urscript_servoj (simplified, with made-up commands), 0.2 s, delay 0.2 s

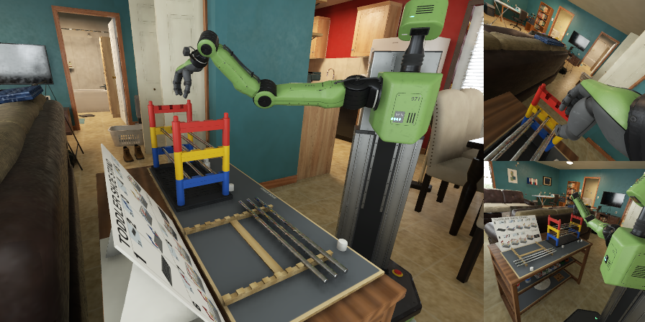R joints 57 77 59 -105 53, 277 -802 347, 0 -18 -98, -43 -89 17, 29, tips 15 24 124, 24 68 125, 6 68 126, -10 40 66. Torso joints 586. Base. Camera 1155 -227 441, -88 -32 -34, -35 94 3
servoj([0.9872, 1.3401, 1.0324, -1.8278, 0.9335])
rq_move(178)
set_thumb([0.015, 0.024, 0.124])
set_index([0.024, 0.068, 0.125])
set_middle([0.006, 0.068, 0.126])
set_ring([-0.010, 0.040, 0.066])
set_torso([0.586])
set_base([0.000, 0.000, 0.0000])

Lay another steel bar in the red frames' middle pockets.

servoj([0.8098, 1.2627, 1.3691, -1.9062, 0.9753])
rq_move(204)
set_thumb([0.015, 0.030, 0.125])
set_index([0.024, 0.064, 0.125])
set_middle([0.006, 0.064, 0.126])
set_base([0.000, 0.000, -0.0004])
